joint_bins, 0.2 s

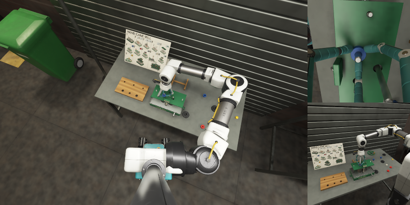R joints 93 34 -105 98 -90 76 -68, 480 -70 163, -1 0 -100, 67 -74 0, 24, tips 0 -18 199, 15 9 199, -17 9 199. Torso joints 466. Base. Camera 35 -5 1145, 36 1 -93, 3 -100 0

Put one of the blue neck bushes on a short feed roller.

128 128 128 128 128 128 128 13 128 123 129 135 132 131 121 131 131 128 128 128 128
